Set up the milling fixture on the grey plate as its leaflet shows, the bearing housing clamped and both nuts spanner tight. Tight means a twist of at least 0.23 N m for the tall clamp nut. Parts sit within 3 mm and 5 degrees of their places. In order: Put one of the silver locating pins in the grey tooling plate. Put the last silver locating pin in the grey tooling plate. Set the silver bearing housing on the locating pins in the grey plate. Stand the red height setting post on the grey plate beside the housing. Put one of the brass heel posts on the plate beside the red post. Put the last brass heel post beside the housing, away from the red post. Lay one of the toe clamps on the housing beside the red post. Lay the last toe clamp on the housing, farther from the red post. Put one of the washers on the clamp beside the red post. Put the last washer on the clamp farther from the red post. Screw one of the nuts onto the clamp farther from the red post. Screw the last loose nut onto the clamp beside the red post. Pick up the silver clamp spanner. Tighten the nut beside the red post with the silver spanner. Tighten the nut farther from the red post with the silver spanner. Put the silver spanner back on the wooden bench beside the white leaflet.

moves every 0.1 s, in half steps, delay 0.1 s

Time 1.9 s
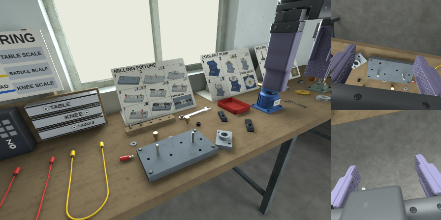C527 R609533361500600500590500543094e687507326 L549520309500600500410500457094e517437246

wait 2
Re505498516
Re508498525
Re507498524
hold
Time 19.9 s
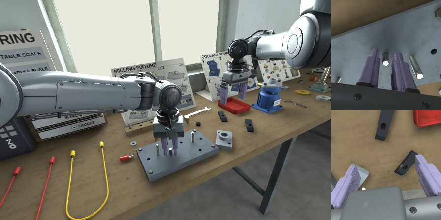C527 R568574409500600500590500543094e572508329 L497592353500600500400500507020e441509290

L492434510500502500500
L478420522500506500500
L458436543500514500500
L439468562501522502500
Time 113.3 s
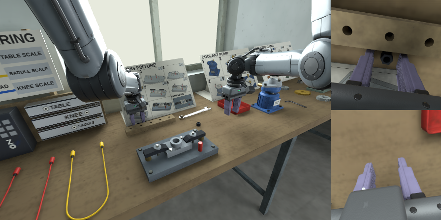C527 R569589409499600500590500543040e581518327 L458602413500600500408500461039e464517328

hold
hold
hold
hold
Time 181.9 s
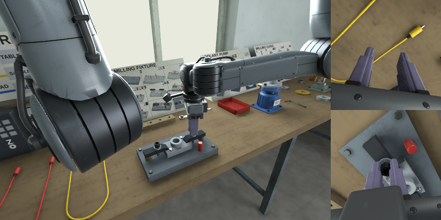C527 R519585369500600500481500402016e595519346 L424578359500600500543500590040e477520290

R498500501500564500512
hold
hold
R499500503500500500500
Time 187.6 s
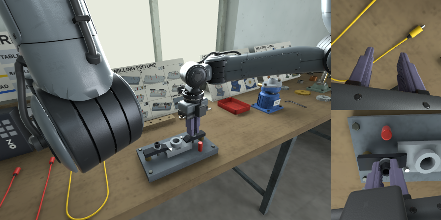C527 R519585368500600500407500463016e602517343 L424578359500600500543500590040e477520290

R499500503500612500500
R499500503500612500500
R499500503500612500500
R501500502500610500500
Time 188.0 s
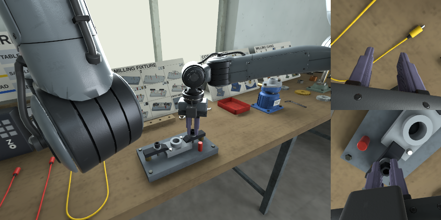C527 R519585368500600499412500547016e604516342 L424578359500600500543500590040e477520290

R501500502500610500500
R501500502500612500500
R501500502500612500500
R501500502500612500500
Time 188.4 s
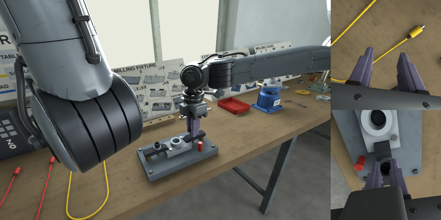C527 R519585369500600500478500597016e604516343 L424578359500600500543500590040e477520290

R501500502500612500500
R501500502500612500500
R501500502500610500500e478508506
R500500500500610500500
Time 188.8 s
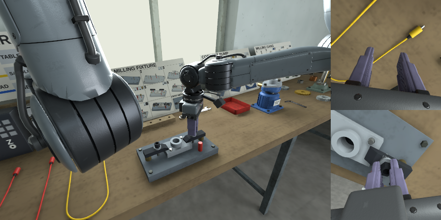C527 R519585369499600500559500581016e602517344 L424578359500600500543500590040e477520290

R500500500500612500500
R500500500498612501500
R500500500498612501500
R500500500500612500500e478506499
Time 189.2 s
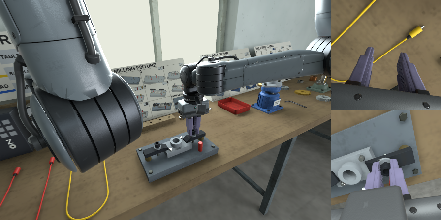C527 R519585369500600500598500518016e598518344 L424577359500600500543500590040e477520289

R500500500500612500500e487504498
R500500500498612501500e496500498
R500500500500610500500e501500502
R500500500500610500500e502500499
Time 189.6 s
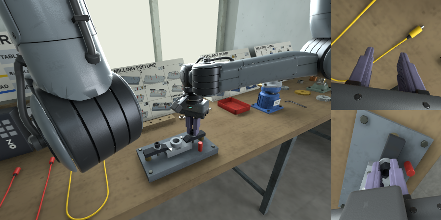C527 R519585369500600500578500437016e595519345 L424578359500600500543500590040e477520289

R500500500500612500500e502500499
R500500500500612500500e501502502
R498500501500614500500e501502502
R499500503500612500500e501500502
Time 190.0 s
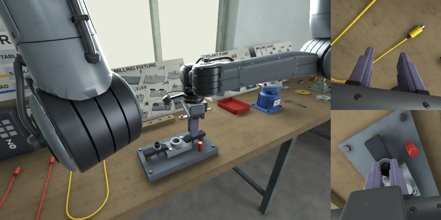C527 R519585369500600500503500400016e595519345 L424578359500600500543500590040e477520289

R499500503500604500515
R499500503500564500512e496502500
R499500503500522500500
hold
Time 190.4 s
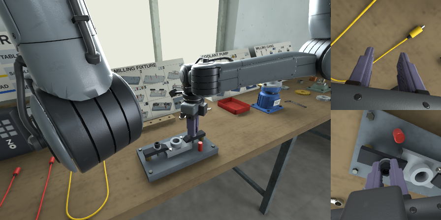C527 R519586369501600500445500417026e594519346 L424578359500600500543500590040e477520290

hold
hold
hold
hold
R500500500500452500500
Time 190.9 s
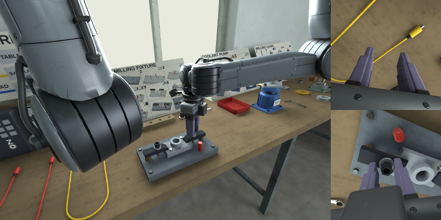C527 R519585369500600500445500417028e594519346 L424578359500600500543500590040e477520290

R500500500500404500500
R502500499501388502500
R502498499501388502500
R499498498500388500500
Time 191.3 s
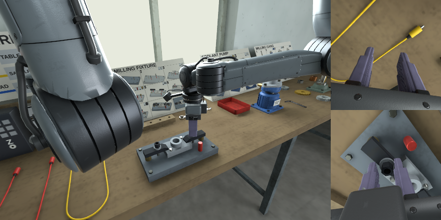C527 R519586369500600500510500401028e600518345 L424578359500600500543500590040e477520290

R500500500500388500500
R499500498498390501500
R499500498498390501500
R500500500500388500500
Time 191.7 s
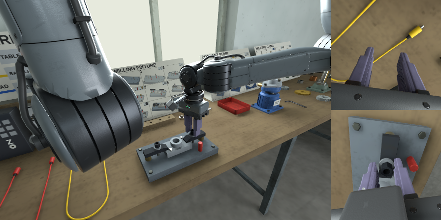C527 R519585369500600500582500443028e603516344 L424578359500600500543500590040e477520290

R501500502500388500500
R501500502500390500500
R499500498498390501500
R499500498500388500500
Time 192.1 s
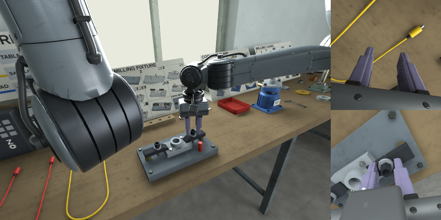C527 R519585369500600500597500525028e604516343 L424578359500600500543500590040e477520290

R499500498500388500500
R501500502500388500500
R500500500498390501500
R500500500500390500500
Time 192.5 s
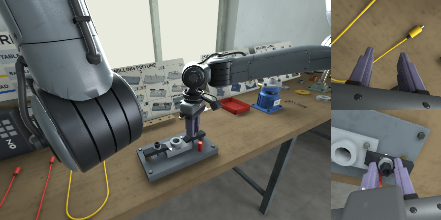C527 R519585369500600500543500590028e604516342 L424578359500600500543500590040e477520290

R499500498500388500500
R501500502499388498500
R500500500499390498500
R499500498500388500500
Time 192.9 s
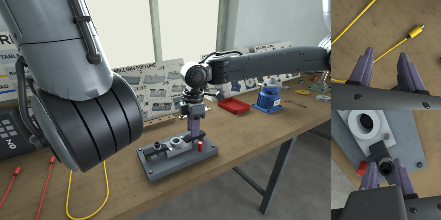C527 R519585369500600500460500592028e600517343 L424578359500600500543500590040e477520290

R500500500500388500500e474510515
R501500502500390500500
R498500501500390500500
R500500500499388498500e487504501
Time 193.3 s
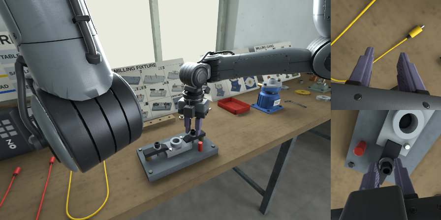C527 R519585369500600500404500529028e595519347 L424577359500600500543500590040e477520289

R500502500499388498500e496500493
R501502497499388498500e501500497
R500500500500388500500e502500503
R500498500500388500500e502500503
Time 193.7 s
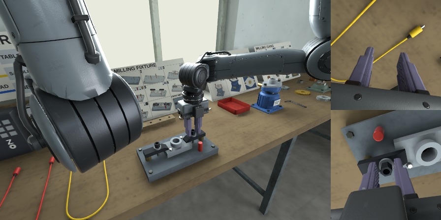C527 R519586369501600500416501446028e595519347 L424578359500600500543500590040e477520289

R500500500500388500500e502500503
R500500500500388500500e502500503
R500500500500388500500e500500504
R500500500498388501500e495502508
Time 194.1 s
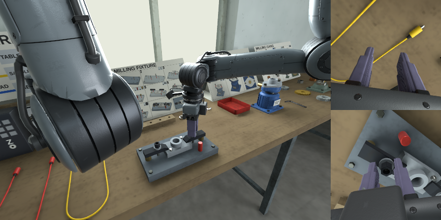C527 R519585369501600501475501403028e595519347 L424578359500600500543500590040e477520289

R500500500498396501486e492502510
R498500501500436500500
R500500500
R502500499500498500500
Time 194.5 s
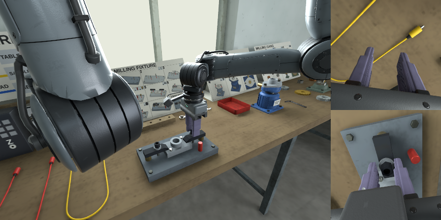C527 R519585369500600500544500410028e594519350 L424578359500600500543500590040e477520289

R501500497500500500500
R498500501
hold
R498500501500500500497
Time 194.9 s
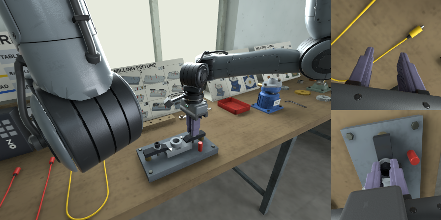C527 R519585369500600500545500411017e594520350 L424578359500600500543500590040e477520289

hold
hold
R498500501500550500500
R498500501500600500500
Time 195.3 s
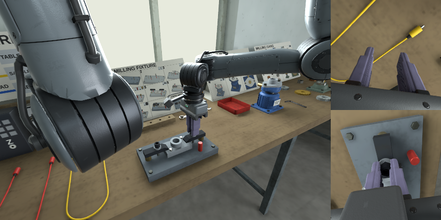C527 R519585369500600500531500405017e595519348 L424578359500600500543500590040e477520289

R498500501500614500500
R498500501500616500500
R498500501500616500500
R498500501500614500500
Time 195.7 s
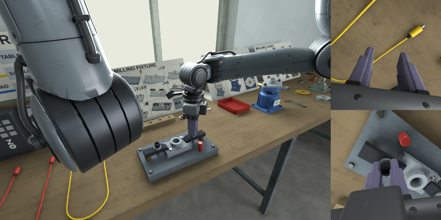C527 R519585368500600500455500411017e598518345 L424578359500600500543500590040e477520289

R499500503500616500500
R499500503500616500500
R499500503500614500500
R499500503500614500500
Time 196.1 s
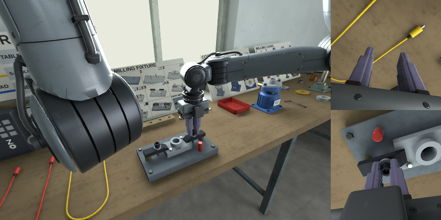C527 R519586368500600499401500489017e602516343 L424578359500600500543500590040e477520290

R499500503502616499500
R499500503502616499500
R499500503500616500500
R501500502500616500500
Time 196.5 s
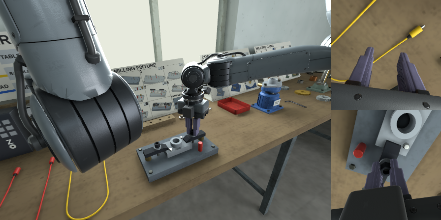C527 R519586368500600500422500563017e604516343 L424578359500600500543500590040e477520290

R501500502500614500500
R501500502500614500500
R501500502500614500500
R501500502500616500500e485506506
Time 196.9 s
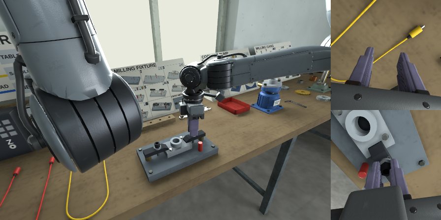C527 R519586369500600500510501599017e604516343 L424578359500600500543500590040e477520290

R501500502500616500500
R501500502500616500500
R500500500500614500500
R500500500500614500500
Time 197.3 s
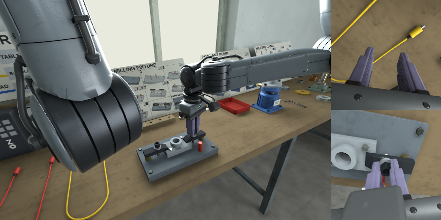C527 R519586369500600500584500554017e599518344 L424577359500600500543500590040e477520290

R500500500500616500500
R500500500500616500500
R500500500500614500500e482504492
R500500500498614501500e494500494
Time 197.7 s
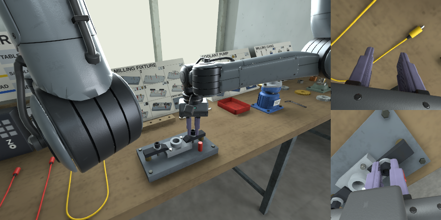C527 R519586369500600501598500479017e595519344 L424577359500600500543500590040e477520290

R500500500500616500500e502502499
R500500500500616500500e501500502
R498500501500616500500e502500499
R498500501500608500500e499502503
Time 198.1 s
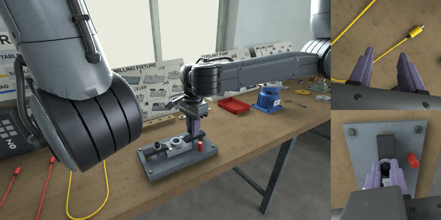C527 R519586369500600500546500411017e594519344 L424578359500600500543500590040e477520289

R498500501500566500500
R498500501501524502500
hold
R501500502502500499495
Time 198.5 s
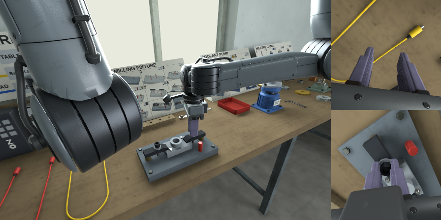C527 R519586369500600500507500400018e594519343 L424578359500600500543500590040e477520289

hold
R501500502500500500500
hold
hold
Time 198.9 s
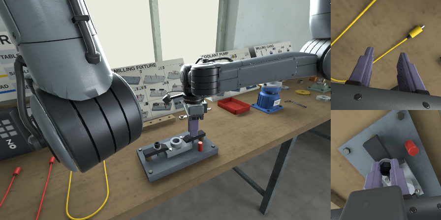C527 R519586369500600500507500400018e594519344 L424578359500600500543500590040e477520290

hold
hold
R501500502500502500515
R501500502500502500511
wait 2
R500500500500500500500
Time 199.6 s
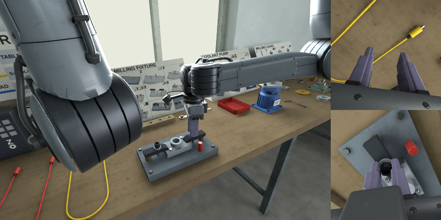C527 R519586369500600500507500400033e594519344 L424578359500600500543500590040e477520290

hold
R498484501500500500511
R499458505500498500500e530496589
R509460534500494500500e529492569
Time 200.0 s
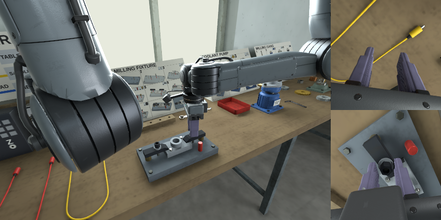C527 R518583369500600500507500400029e597519354 L424578359500600500543500590040e477520289

R522488568500488500500
R524510588498482501500
R528518595500480500500
R529518601502482499500
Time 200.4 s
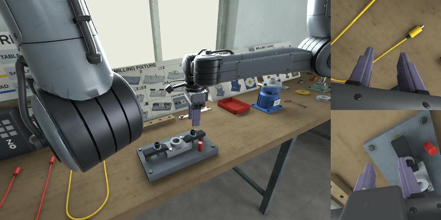C527 R522580382499600500515500401040e596519349 L424578359500600500543500590040e477520290

R530518603502482499500
R529520601500480500500
R528520599500480500500
R528518599502480499500
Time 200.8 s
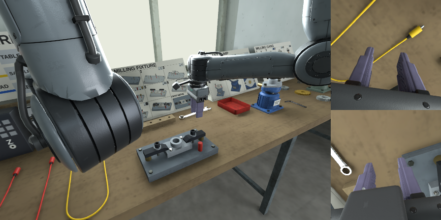C527 R528585404500600500529500404040e584521342 L424578359500600500543500590040e477520289

R529518601502480499500
R528518599502482499500
R525516594502482499500
R522512580500486500500
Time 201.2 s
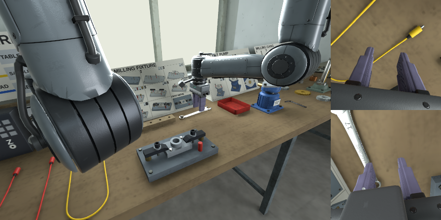C527 R535590428500600500545500411040e570522352 L424578359500600500543500590040e477520289

R517510560501490502500
R509506534503494501500
R504502511
hold
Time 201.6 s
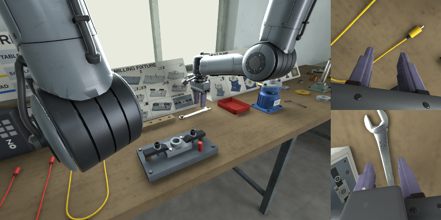C527 R538591439500600500551500414040e566522357 L424578359500600500543500590040e477520289

R500500500500500500500
hold
R498512501500498500500
R500536500
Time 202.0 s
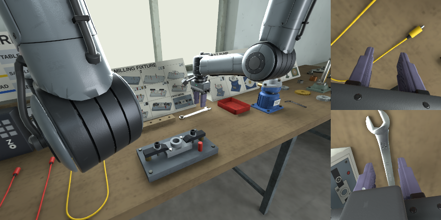C527 R538592440500600500551500414040e565522357 L424578359500600500543500590040e477520290

R499550498
R498546497500498500500
R499532498
hold
